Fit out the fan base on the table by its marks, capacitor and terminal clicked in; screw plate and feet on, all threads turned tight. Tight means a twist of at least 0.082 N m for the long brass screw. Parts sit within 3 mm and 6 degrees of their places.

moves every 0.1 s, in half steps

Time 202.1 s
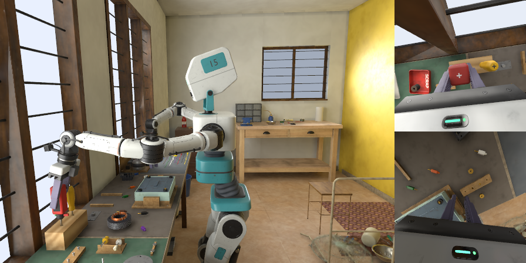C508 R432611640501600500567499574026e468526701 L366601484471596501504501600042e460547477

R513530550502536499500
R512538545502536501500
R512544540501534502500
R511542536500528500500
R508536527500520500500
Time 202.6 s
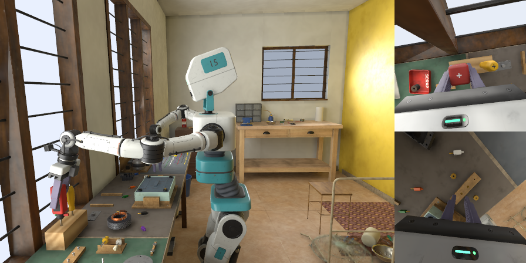C508 R435621650501600500585499553026e475531709 L366601484471596501504501600042e460547477

R503526516500512500500
R500518506500506500500
R501512502
R500506500
hold
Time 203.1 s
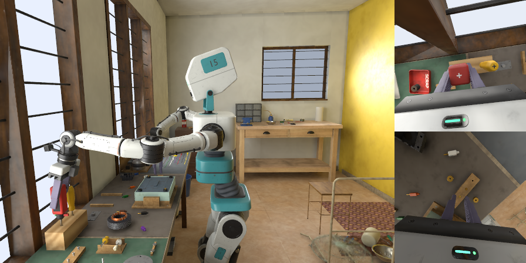C508 R435626652501600500588499547026e476533710 L366601484471596501504501600042e460547477

R500500500
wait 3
R500508500
R501518498e494500495
R501532498
R501540498501500502473
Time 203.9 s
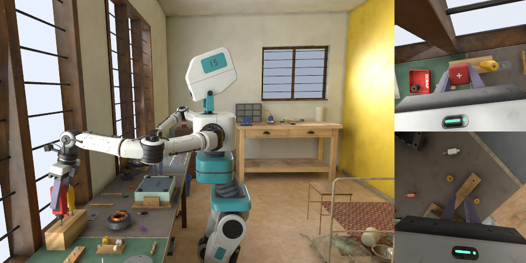C508 R435628652501600500588499547026e474534710 L366601484471596500504501600042e460547477

R502530499
R500512500
R500502500
hold
hold
hold
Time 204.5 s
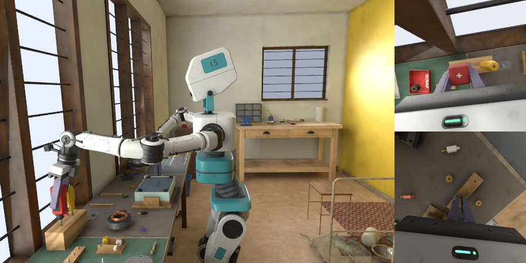C508 R435633652500600500588500547007e474536709 L366601484471596501504501600042e460547477

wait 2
R500494500
R500486500
R500474500
R500464500
R500456494500498500500
